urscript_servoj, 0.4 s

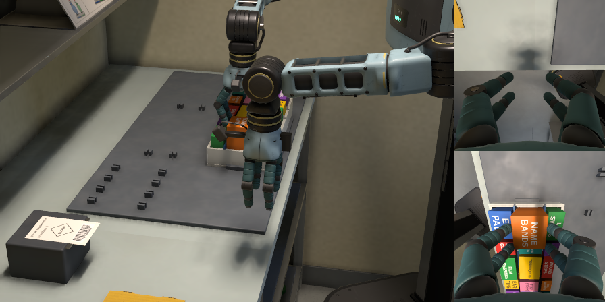R joints 78 33 -88 97 -101 87 -87, 472 -106 116, 0 -1 -100, 87 -49 0, 50, tips 19 -33 131, 19 34 131, -19 33 131, -19 -33 131. L joints 89 43 -98 76 -89 81 -87, 559 260 135, 0 0 -100, -51 -86 0, 49, tips 19 33 131, 19 -32 131, -19 -32 131, -19 32 131. Torso joints 683. Base. Camera 992 1365 810, -28 -85 -45, -95 31 0
servoj([1.3631, 0.5838, -1.5407, 1.6920, -1.7594, 1.5131, -1.5199]) # right
rq_move(140) # right
set_thumb([0.019, -0.033, 0.131]) # right
set_index([0.019, 0.034, 0.131]) # right
set_middle([-0.019, 0.033, 0.131]) # right
set_ring([-0.019, -0.033, 0.131]) # right
servoj([1.5460, 0.7460, -1.7035, 1.3323, -1.5568, 1.4212, -1.5233]) # left
rq_move(144) # left
set_thumb([0.019, 0.033, 0.131]) # left
set_index([0.019, -0.032, 0.131]) # left
set_middle([-0.019, -0.032, 0.131]) # left
set_ring([-0.019, 0.032, 0.131]) # left
set_torso([0.683])
set_base([0.000, 0.000, 0.0000])

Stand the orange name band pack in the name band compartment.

servoj([1.3378, 0.5762, -1.5578, 1.6746, -1.7830, 1.4838, -1.5244]) # right
rq_move(174) # right
set_thumb([0.019, -0.029, 0.130]) # right
set_index([0.019, 0.027, 0.130]) # right
set_middle([-0.019, 0.027, 0.130]) # right
set_ring([-0.019, -0.027, 0.130]) # right
set_thumb([0.019, 0.032, 0.131]) # left
set_index([0.019, -0.033, 0.131]) # left
set_base([0.000, 0.000, -0.0003])
